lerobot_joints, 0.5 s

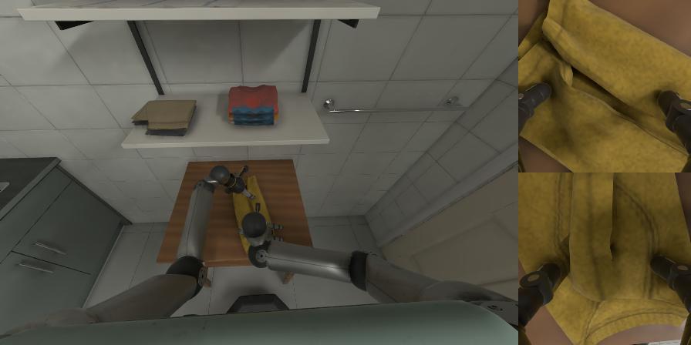R joints 25 15 -79 106 67 -102 106, 415 -7 801, 28 -3 -96, -8 -100 1, 77, tips 0 -47 145, 23 103 129, 0 47 147, -23 103 129. L joints 22 -9 3 74 -46 -72 84, 637 36 799, 30 -37 -88, -78 -63 0, 92, tips 0 56 145, 23 -103 129, 0 -54 147, -23 -103 129. Torso joints 782. Base. Head -3 49. Camera 131 -4 1507, 66 -3 -75, -5 -100 0
{"right_j1.pos": 25.1, "right_j2.pos": 14.6, "right_j3.pos": -79.2, "right_j4.pos": 105.7, "right_j5.pos": 67.4, "right_j6.pos": -101.9, "right_j7.pos": 106.4, "right_grip.pos": 61, "right_thumb_x.pos": 0.0, "right_thumb_y.pos": -47.4, "right_thumb_z.pos": 144.8, "right_index_x.pos": 23.0, "right_index_y.pos": 103.0, "right_index_z.pos": 128.9, "right_middle_x.pos": 0.0, "right_middle_y.pos": 47.0, "right_middle_z.pos": 147.1, "right_ring_x.pos": -23.0, "right_ring_y.pos": 102.6, "right_ring_z.pos": 128.9, "left_j1.pos": 22.0, "left_j2.pos": -9.3, "left_j3.pos": 3.1, "left_j4.pos": 74.1, "left_j5.pos": -45.5, "left_j6.pos": -72.3, "left_j7.pos": 84.2, "left_grip.pos": 73, "left_thumb_x.pos": 0.0, "left_thumb_y.pos": 56.0, "left_thumb_z.pos": 144.7, "left_index_x.pos": 23.0, "left_index_y.pos": -102.9, "left_index_z.pos": 128.9, "left_middle_x.pos": 0.0, "left_middle_y.pos": -53.9, "left_middle_z.pos": 146.9, "left_ring_x.pos": -23.0, "left_ring_y.pos": -102.6, "left_ring_z.pos": 129.0, "t1.pos": 782.4, "forward.pos": 0.0, "left.pos": 0.0, "turn_left.pos": 0.0, "pan.pos": -3.0, "tilt.pos": 48.7}

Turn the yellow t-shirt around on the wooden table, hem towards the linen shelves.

{"right_j1.pos": 29.0, "right_j2.pos": 12.9, "right_j3.pos": -83.4, "right_j4.pos": 103.1, "right_j5.pos": 65.1, "right_j6.pos": -105.1, "right_j7.pos": 121.5, "right_grip.pos": 41, "right_thumb_x.pos": 0.0, "right_thumb_y.pos": -36.6, "right_thumb_z.pos": 144.6, "right_index_x.pos": 23.0, "right_index_y.pos": 94.9, "right_index_z.pos": 136.0, "right_middle_x.pos": 0.0, "right_middle_y.pos": 32.1, "right_middle_z.pos": 146.0, "right_ring_x.pos": -23.0, "right_ring_y.pos": 96.6, "right_ring_z.pos": 133.9, "left_j1.pos": 27.4, "left_j2.pos": -10.3, "left_j3.pos": 3.9, "left_j4.pos": 65.3, "left_j5.pos": -49.8, "left_j6.pos": -71.6, "left_j7.pos": 78.9, "left_grip.pos": 72, "left_thumb_x.pos": 0.0, "left_thumb_y.pos": 55.2, "left_thumb_z.pos": 144.7, "left_index_x.pos": 23.0, "left_index_y.pos": -103.0, "left_index_z.pos": 129.1, "left_middle_x.pos": 0.0, "left_middle_y.pos": -52.8, "left_middle_z.pos": 147.1, "left_ring_x.pos": -23.0, "left_ring_y.pos": -102.8, "left_ring_z.pos": 128.6, "t1.pos": 782.8, "forward.pos": -0.1, "left.pos": 0.2, "turn_left.pos": 0.0, "pan.pos": -3.0, "tilt.pos": 48.6}
